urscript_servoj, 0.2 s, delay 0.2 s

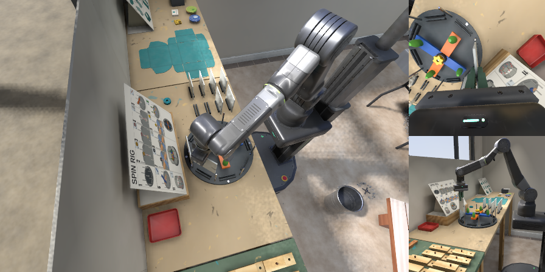R joints -22 38 74 0 68 -109, 591 143 214, 1 0 -100, 76 65 0, 4. Torso joints 522. Base. Camera 692 405 917, -17 -45 -88, -95 31 2
servoj([-0.3838, 0.6708, 1.2859, -0.0048, 1.1793, -1.8954])
rq_move(245)
set_torso([0.522])
set_base([0.000, 0.000, 0.0000])

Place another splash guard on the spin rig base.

servoj([-0.3848, 0.7144, 1.3235, -0.0049, 1.0990, -1.8963])
rq_move(254)
